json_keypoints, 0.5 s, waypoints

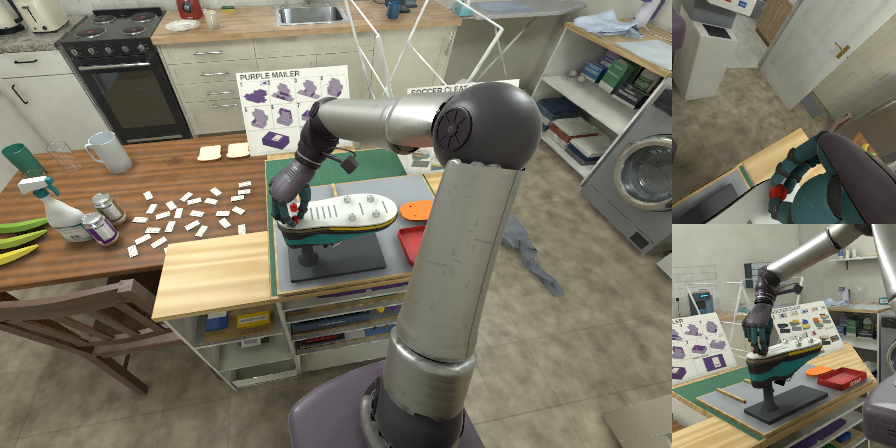R 493 71 230, 1 0 -100, -33 95 0, 10, tips 14 33 124, 24 57 125, 5 58 124, -10 42 56, -22 42 51. Base. Camera 17 128 754, 62 -20 -76, -31 -95 0
{"arm": {"points": [492.2, 70.6, 350.2, 498.3, 56.8, 230.2, 488.6, 85.0, 230.2], "thumb": [14.4, 32.8, 124.3], "index": [23.6, 57.3, 125.2], "middle": [5.5, 57.8, 124.5], "ring": [-9.9, 42.1, 55.9], "little": [-21.8, 42.2, 50.5]}, "base": [0.0, 0.0, 0.000]}

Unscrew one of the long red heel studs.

{"arm": {"points": [494.3, 70.6, 350.4, 503.2, 67.7, 230.4, 484.5, 74.7, 230.5], "thumb": [15.8, 45.8, 120.5], "index": [23.0, 51.1, 122.8], "middle": [5.6, 53.7, 122.6], "ring": [-9.5, 41.0, 57.0], "little": [-21.0, 41.3, 51.3]}, "base": [-0.2, -0.5, 0.000]}
